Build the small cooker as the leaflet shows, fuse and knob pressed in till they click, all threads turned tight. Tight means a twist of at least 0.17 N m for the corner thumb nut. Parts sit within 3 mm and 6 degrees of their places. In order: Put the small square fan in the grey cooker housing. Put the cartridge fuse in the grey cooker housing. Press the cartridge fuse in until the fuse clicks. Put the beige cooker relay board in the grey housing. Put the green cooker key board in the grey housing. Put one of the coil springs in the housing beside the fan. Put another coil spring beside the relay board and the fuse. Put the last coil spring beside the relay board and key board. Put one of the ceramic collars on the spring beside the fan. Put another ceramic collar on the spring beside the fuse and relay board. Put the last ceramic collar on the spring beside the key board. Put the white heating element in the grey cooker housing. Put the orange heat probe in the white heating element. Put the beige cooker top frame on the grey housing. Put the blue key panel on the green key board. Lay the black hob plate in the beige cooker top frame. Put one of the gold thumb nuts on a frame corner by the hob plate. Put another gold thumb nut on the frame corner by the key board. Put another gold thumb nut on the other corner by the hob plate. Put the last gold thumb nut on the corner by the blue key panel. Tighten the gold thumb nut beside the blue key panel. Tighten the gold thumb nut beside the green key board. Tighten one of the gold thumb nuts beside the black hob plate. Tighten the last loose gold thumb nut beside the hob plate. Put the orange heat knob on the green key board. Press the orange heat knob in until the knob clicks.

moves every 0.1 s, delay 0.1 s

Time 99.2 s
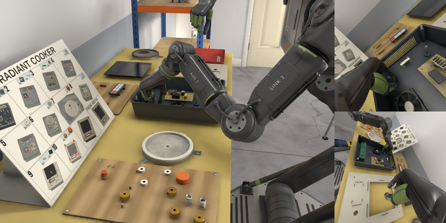C528 R540578568499600500431500427006t515532625i516561625m506543574r490541566l478539559e626536605 L490619483503600503595498470011t516471624i515435626m507455565r490457559l478460552e549598413

Lt499500500m499500505r500499503
Lm500500505r500499503l501501504
L500492499m500500502r500500502l500500502
L501481499m500500502
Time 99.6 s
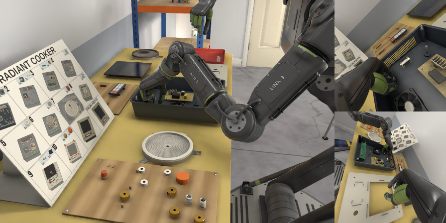C528 R540578568499600500431500427006t515532625i516561625m506543574r490541566l478539559e626536605 L490619483503600503595498470011t515471624i515434626m506457572r490459564l479461558e549598413

L502471496500501500500r500501501
L503464491500502500500
L506468478500505500500
L511483462500510500500
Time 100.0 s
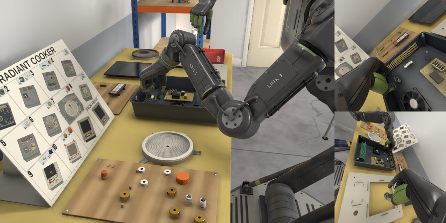C528 R540578569499600500431500427006t515532625i516561625m506543574r490541566l478539559e626536605 L490609481503600503595498468011t515471624i515435626m506457574r490460566l478461559e545595413

L514497452500513500500
L514502449500513500500
L514504449500513500500
R501499500 L515504449500514500500
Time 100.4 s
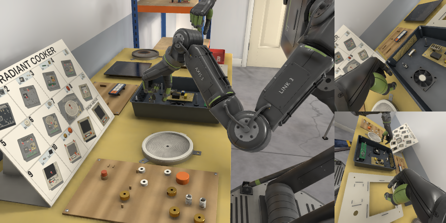C528 R540578568499600500432500427006t515532625i516561625m506543574r490541566l478539559e626536605 L495605463502600502588499453011t515471624i515435626m506457574r490460566l478461559e550595395

L515504449500514500500
L515504449500513500500
L514504449500513500500
L514504449500513500500
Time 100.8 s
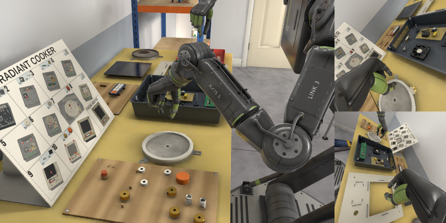C528 R540578568499600500431500427006t515532625i516561625m506543574r490541566l478539559e627536605 L501607441502600501577499436011t515471624i515435626m506457574r490460566l478461559e562590372

L514504449500513500500
L515504449500513500500
L514504449500513500500e533473472
L514504450500513500500e531480481
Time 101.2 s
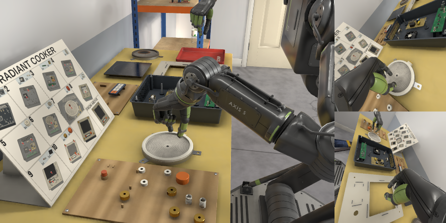C528 R540578568499600500431500427006t515532625i516561625m506543574r490541566l478539559e627536605 L507609419502600501563499422011t515471624i515435626m506457574r490460566l478461559e577578354

L514504451500514500500e528487488
L514504450500514501500e524493493
L514504450500514501500e520497496
L515505450499513500500e515499498
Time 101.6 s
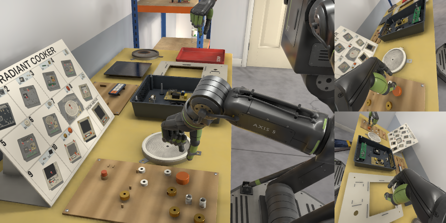C528 R540578568499600500431500427006t515532625i516561625m506543574r490541566l478539559e627536605 L513610397500600501546501411011t515471624i515435626m506457574r490460566l478461559e590572348

L514505452499513500500
L513505456499512500500
L510507466499510499500
L507511479499506499500
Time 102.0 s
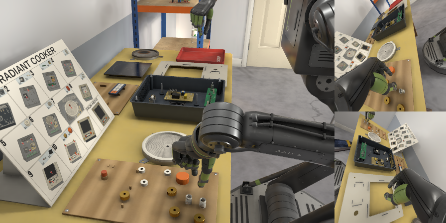C528 R540578568499600500431500427006t515532625i516561625m506543574r490541566l478539559e627536605 L519612377499600501528501404011t515471624i515435626m506457574r490460566l478461559e595571347

L503510489499503499500
L501506496
hold
hold
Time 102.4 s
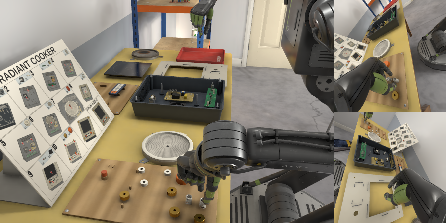C528 R540578568499600500431500427006t515532625i516561625m506543574r490541566l478539559e626536605 L520616371500600500523500403011t515471624i515435626m506457574r490460566l478461559e595571347

hold
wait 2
L500500502
hold
hold
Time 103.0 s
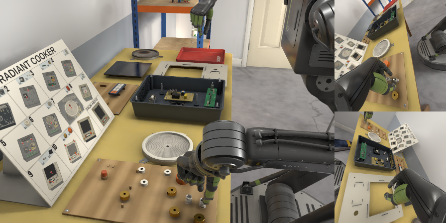C528 R540578568499600500431500427006t515532625i516561625m506543574r490541566l478539559e626536605 L520616371500600500523500403011t515471624i515435626m506457574r490460566l478461559e595571347

hold
L500504500500501501500t500503500i500497500
L499509500
L499511500500501501500
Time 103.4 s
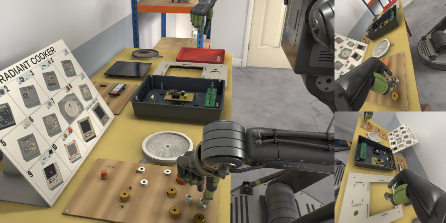C528 R540578568499600500431500427006t515532625i516561625m506543574r490541566l478539559e626536605 L520617371500600500522500402011t515472624i515434626m506457574r490460566l478461559e595572348

L500509500
L500505500
L500501500
hold
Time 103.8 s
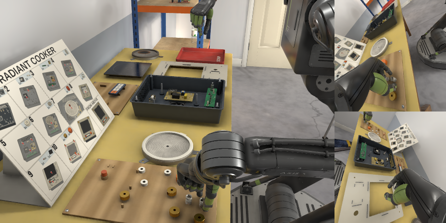C528 R540578568499600500431500427006t515532625i516561625m506543574r490541566l478539559e626536605 L520621371499600500521500402015t515474624i515432626m506457574r490460566l478461559e595573348

hold
Lt500494500i500507500
hold
Lt500494500i500507500
Lt501495500i501508500
Lt500495500i501507500
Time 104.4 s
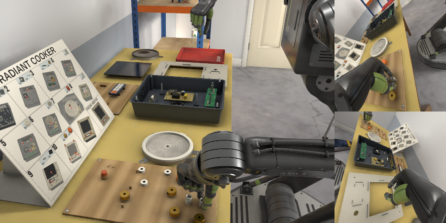C528 R540578568499600500431500427006t515532625i516561625m506543574r490541566l478539559e626536605 L520621371499600500521500402006t515469625i515438626m506457574r490460566l478461559e595573348

Lt500499499i501505499
Lt501495498i501506497m500500499
L500500500t501490497i501510496m500500497r500500497l501500497
L500494501i501508497
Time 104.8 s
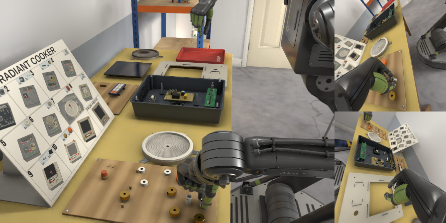C528 R540578568499600500431500427006t515532625i516561625m506543574r490541566l478539559e626536605 L520621371499600500521500402004t515468624i516442626m506457574r490460566l478461559e595573348

L499483504m500500497r500500497
L497478516500499500500m500500497r500500497l501500498
L494483534500498500500m500500497l501500498
L492489547500498500500e489496499
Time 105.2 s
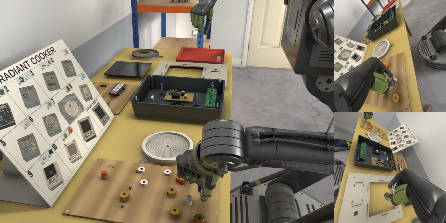C528 R540578568499600500431500427006t515532625i516561625m506543574r490541566l478539559e626536605 L520615374499600500522500402003t515467624i516442626m506456570r490460562l479461556e595572348

L491491552500498500500m500500497r500500497l500500498
L491491553501498500500
L491492554501498500500
L491492555501497500500m500500497r500499498l500499498
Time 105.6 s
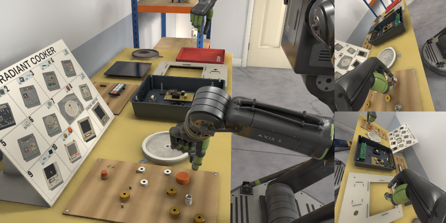C528 R540578568499600500431500427006t515532625i516561625m506543574r490541566l478539559e626536605 L516611395499600499524500403003t515467624i516442626m506456567r490460559l479460554e589570348

L490491554
L490491555500498500500
L490491555500498500500m500499498r500499499l500499499
L491491555501498500500
